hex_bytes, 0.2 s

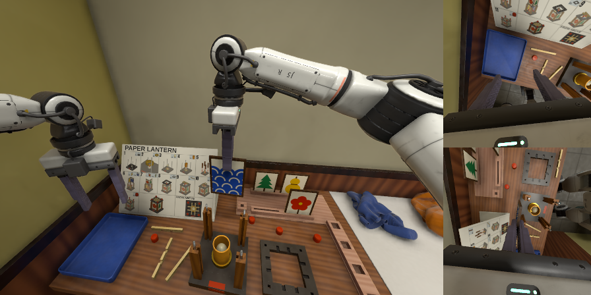R 16 258 355, 0 100 0, -19 0 -98, 5. L -320 349 308, 0 100 0, 96 0 27, 80. Base. Camera 1375, 0 50 87, 100 0 0

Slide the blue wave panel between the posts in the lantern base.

8088F783C800800800F6B800800800800800800602800800800
